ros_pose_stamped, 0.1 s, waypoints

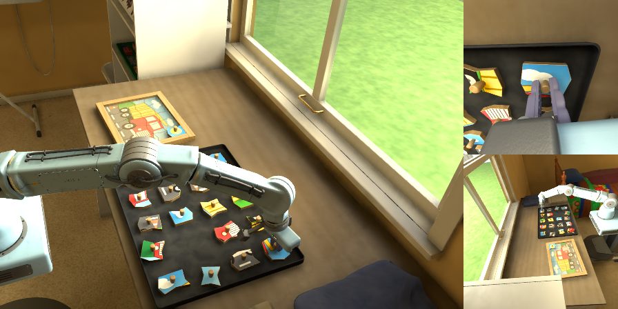R 746 -271 791, 15 3 -99, 19 -98 0, 13. Base. Camera 254 -912 1689, 37 70 -61, 91 -41 7
pose: {position: {x: 0.7457, y: -0.2709, z: 0.7911}, orientation: {x: -0.992, y: -0.094, z: -0.079, w: 0.009}}
gripper: {position: 0.0128}
base: {forward: 0.0000, left: 0.0000, turn_left: 0.000}

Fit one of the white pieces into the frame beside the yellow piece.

pose: {position: {x: 0.7458, y: -0.2694, z: 0.8056}, orientation: {x: -0.993, y: -0.090, z: -0.079, w: 0.008}}
gripper: {position: 0.0100}
